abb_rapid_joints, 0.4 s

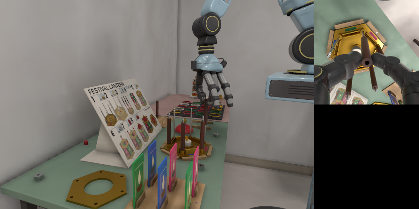R joints -8 19 33 138 -15 29 -96, 374 265 204, -6 2 -100, -86 51 6, 10, tips 0 -18 175, 30 95 177, 0 16 177, -30 95 177. Torso joints 568. Camera 88 1027 357, 55 -81 -21, -82 -57 0
MoveAbsJ [-7.8,18.8,33.4,137.9,-14.5,29.0,-96.2], vmax, fine, tool0;
g_MoveTo 10.4;
Set_thumb [0.0,-18.1,175.0];
Set_index [30.3,94.5,176.5];
Set_middle [0.0,15.6,177.2];
Set_ring [-30.3,94.7,176.6];
Set_torso [567.7];

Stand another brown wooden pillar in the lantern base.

MoveAbsJ [-12.6,23.6,28.3,138.5,-19.6,23.7,-91.7], vmax, fine, tool0;
g_MoveTo 0.0;
Set_thumb [0.0,-8.8,171.3];
Set_index [30.3,94.2,176.7];
Set_middle [0.0,-1.2,170.4];
Set_ring [-30.3,94.4,176.7];
